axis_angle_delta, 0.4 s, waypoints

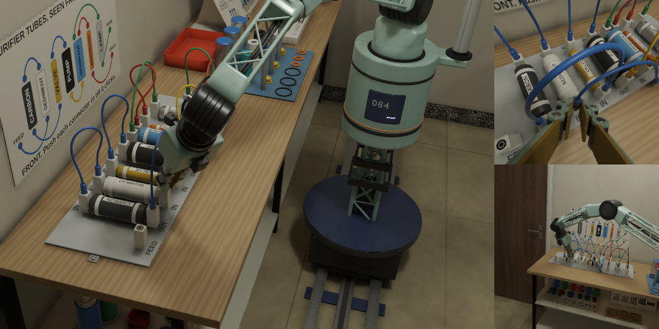R 901 -498 99, -29 -41 -87, -81 58 0, 13. Base. Camera 2062 -25 1075, -79 -18 -59, -26 96 5

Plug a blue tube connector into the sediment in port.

position: 0.0 0.0 -1.5; rotation: 0.89 -0.45 0.11 0.2; gripper: 0.0
base: 0.0 0.0 0.0
